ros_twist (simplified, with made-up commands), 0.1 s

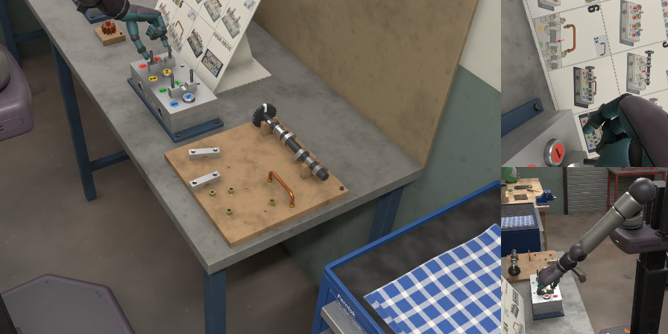R 530 210 101, 19 -46 -87, 93 37 1, 38, tips 15 11 125, 15 84 126, 6 43 74, -10 41 66, -21 39 59. Base. Camera -13 -1066 971, 41 60 -69, 84 -53 3

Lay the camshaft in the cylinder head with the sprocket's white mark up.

twist: {linear: {x: 0.053, y: -0.183, z: 0.138}, angular: {x: 0.35, y: 0.03, z: -0.24}}
gripper: {position: 0.047}
thumb: {thumb_x: 0.000, thumb_y: 0.000, thumb_z: 0.000}
index: {index_x: 0.000, index_y: 0.000, index_z: 0.000}
middle: {middle_x: 0.000, middle_y: 0.000, middle_z: 0.000}
ring: {ring_x: 0.000, ring_y: 0.000, ring_z: 0.000}
little: {little_x: 0.000, little_y: 0.000, little_z: 0.000}
cmd_vel: {linear: {x: 0.000, y: 0.000}, angular: {z: 0.00}}
